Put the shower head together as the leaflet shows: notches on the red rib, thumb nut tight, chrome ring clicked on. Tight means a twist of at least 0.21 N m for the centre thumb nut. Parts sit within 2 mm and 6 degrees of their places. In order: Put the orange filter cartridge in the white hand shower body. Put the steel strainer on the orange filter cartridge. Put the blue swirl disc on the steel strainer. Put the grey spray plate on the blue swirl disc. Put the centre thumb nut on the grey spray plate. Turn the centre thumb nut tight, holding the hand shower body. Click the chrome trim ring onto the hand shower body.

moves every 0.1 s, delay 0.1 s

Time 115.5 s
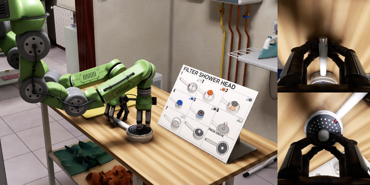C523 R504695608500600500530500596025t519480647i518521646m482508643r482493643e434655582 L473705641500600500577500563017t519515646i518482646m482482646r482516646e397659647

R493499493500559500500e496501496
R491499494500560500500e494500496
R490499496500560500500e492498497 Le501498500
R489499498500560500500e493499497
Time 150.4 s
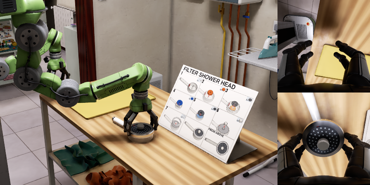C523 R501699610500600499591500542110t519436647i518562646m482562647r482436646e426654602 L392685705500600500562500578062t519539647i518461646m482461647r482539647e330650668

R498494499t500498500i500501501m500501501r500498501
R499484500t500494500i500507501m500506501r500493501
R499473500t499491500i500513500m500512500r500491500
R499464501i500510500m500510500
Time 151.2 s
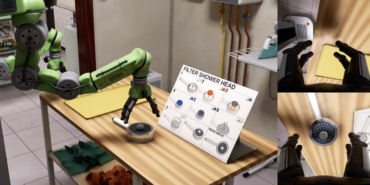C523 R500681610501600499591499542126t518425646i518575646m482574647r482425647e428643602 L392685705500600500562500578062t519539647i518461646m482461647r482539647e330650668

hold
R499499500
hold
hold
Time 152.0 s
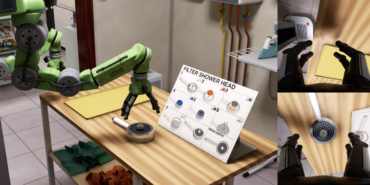C523 R500679610501600499591500541126t518426646i518574646m482574647r482426647e428642602 L392685705500600500562500578062t519539647i518461646m482461647r482539647e330650668

hold
hold
hold
hold
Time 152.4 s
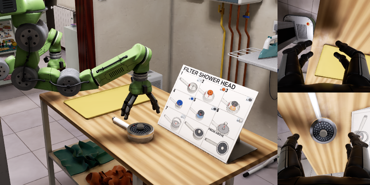C523 R500679610501600499591500541126t518426646i518574646m482574647r482426647e428642602 L392685705500600500562500578062t519539647i518461646m482461647r482539647e330650668

done
